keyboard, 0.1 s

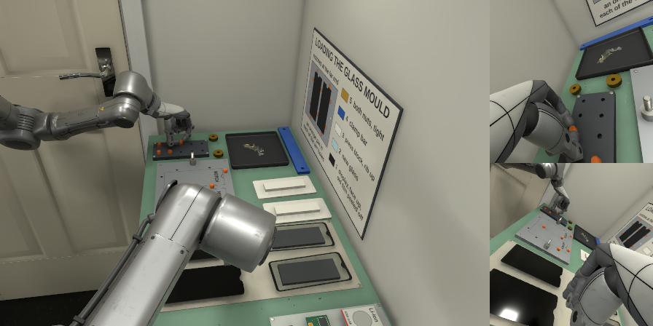R -10 519 444, 0 99 12, 2 -12 99, 0, tips 22 47 87, 19 51 134, 7 47 80, -11 44 72. L -181 602 941, 8 100 -1, -72 5 -69, 1, tips 18 -39 122, 19 -64 124, 7 -47 75, -11 -44 67. Base. Camera 611, 1 58 81, 100 -2 0

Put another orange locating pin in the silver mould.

L> r3 x1
